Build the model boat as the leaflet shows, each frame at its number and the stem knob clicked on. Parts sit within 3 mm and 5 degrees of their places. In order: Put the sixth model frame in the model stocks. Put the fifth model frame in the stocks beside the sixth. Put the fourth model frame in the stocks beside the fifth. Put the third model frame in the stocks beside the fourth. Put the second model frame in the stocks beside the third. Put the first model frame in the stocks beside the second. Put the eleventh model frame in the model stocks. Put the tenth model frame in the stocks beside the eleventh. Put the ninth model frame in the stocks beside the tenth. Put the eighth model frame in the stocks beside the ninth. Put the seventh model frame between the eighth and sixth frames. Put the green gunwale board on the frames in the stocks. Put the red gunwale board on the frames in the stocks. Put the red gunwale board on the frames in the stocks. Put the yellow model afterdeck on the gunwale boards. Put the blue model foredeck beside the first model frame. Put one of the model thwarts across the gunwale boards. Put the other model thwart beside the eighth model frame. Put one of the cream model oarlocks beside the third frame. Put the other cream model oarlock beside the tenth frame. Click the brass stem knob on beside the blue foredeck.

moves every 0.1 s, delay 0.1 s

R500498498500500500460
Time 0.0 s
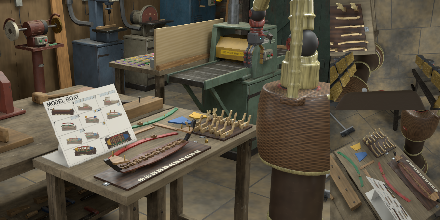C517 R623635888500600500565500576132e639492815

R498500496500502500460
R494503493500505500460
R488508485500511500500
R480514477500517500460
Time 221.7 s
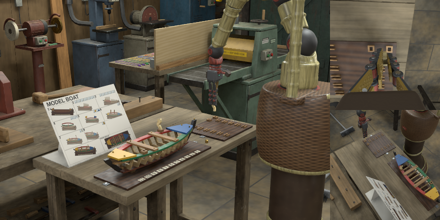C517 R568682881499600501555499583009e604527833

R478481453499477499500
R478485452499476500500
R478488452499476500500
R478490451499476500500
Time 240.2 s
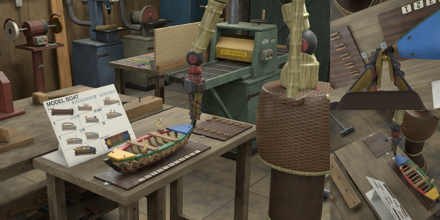C517 R537676797500600500419500442012e583514784

hold
hold
hold
hold
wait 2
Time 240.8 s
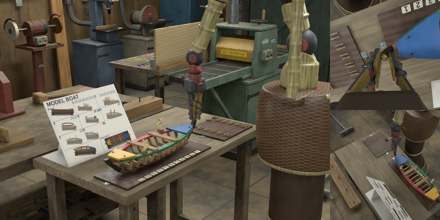C517 R537676797500600500419500442023e584513783

hold
R502497500
R502493500
R502484500
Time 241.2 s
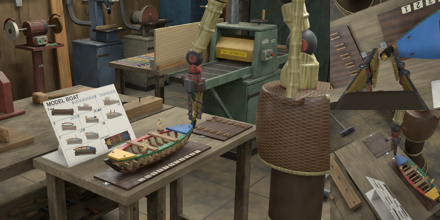C517 R537675797500600500419500442029e584513783

R502475500
R502470500
R502468500
R501473501
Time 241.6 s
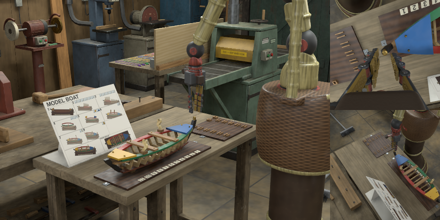C517 R537665797500600500419500442029e589507782

R501481501
R501490500
hold
hold
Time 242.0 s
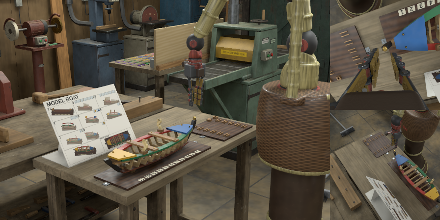C517 R537658797500600500419500442029e594502780

hold
hold
hold
hold
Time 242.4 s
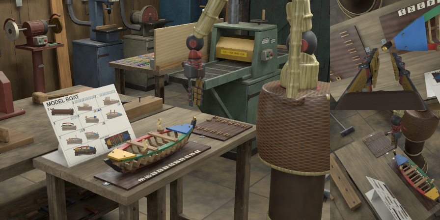C517 R537658797500600500419500442029e594502780

R502498500
hold
hold
R502498500
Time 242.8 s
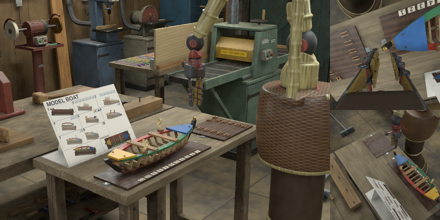C517 R537658797500600500419500442029e594502780

hold
hold
hold
hold
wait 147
done
